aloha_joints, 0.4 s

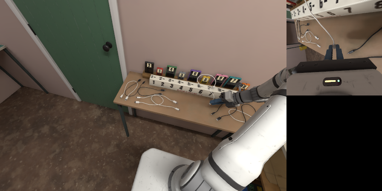R joints 30 38 107 46 58 -70, 544 -119 84, 14 62 -77, 17 -78 -60, 11. Torso joints 480. Base. Camera -4 172 705, 59 19 -78, 30 -95 0
[0.517, 0.670, 1.867, 0.802, 1.010, -1.226, 0.10, 0.480, 0.000, 0.000, 0.000]

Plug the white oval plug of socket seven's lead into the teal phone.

[0.602, 0.561, 2.097, 1.341, 0.877, -1.688, 0.05, 0.480, 0.000, 0.000, 0.000]
